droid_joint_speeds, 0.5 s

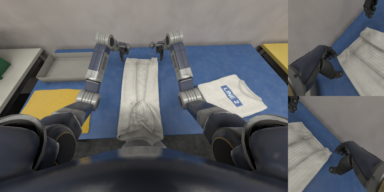R joints 2 52 -17 65 11 -72 2, 688 -110 121, 9 -2 -100, 97 21 9, 58, tips 15 10 125, 21 84 126, 4 84 125, -13 84 121, -28 86 109. L joints 13 51 -29 69 23 -72 1, 674 138 120, 9 -3 -100, -96 26 -9, 58, tips 15 -10 124, 21 -83 125, 4 -83 125, -13 -83 122, -28 -86 109. Torso joints 559. Base. Head 0 62. Camera 99 0 601, 47 0 -88, 0 -100 0

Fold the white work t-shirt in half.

[-0.12, 0.12, 0.01, -0.35, 0.03, 0.22, 0.04, 0.38, 0.000, 0.000, 0.000, 0.000, 0.002, 0.000, 0.000, 0.002, 0.000, 0.000, 0.000, 0.000, 0.000, 0.002, 0.000, -0.10, 0.15, 0.02, -0.39, -0.04, 0.19, 0.03, 0.38, 0.000, 0.000, 0.000, 0.000, 0.000, 0.000, 0.000, 0.000, 0.000, 0.000, -0.003, 0.000, 0.000, 0.000, 0.000, 0.000, 0.000, 0.000, 0.000, 0.00, 0.00]
